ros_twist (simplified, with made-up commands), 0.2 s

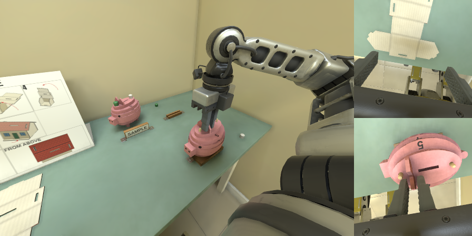R 290 -290 144, 1 0 -100, 4 -100 0, 15. L 320 211 242, 0 0 -100, 0 -100 0, 110. Base. Head -35 35. Camera 112 -50 369, 67 -47 -57, -57 -82 0

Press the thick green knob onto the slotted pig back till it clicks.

right_twist: {linear: {x: 0.000, y: 0.000, z: 0.075}, angular: {x: 0.00, y: 0.00, z: 0.00}}
right_gripper: {position: 0.015}
left_twist: {linear: {x: 0.000, y: 0.000, z: 0.000}, angular: {x: 0.00, y: 0.00, z: 0.00}}
left_gripper: {position: 0.110}
cmd_vel: {linear: {x: 0.000, y: 0.000}, angular: {z: 0.00}}
head: {pan: 0.00, tilt: 0.00}
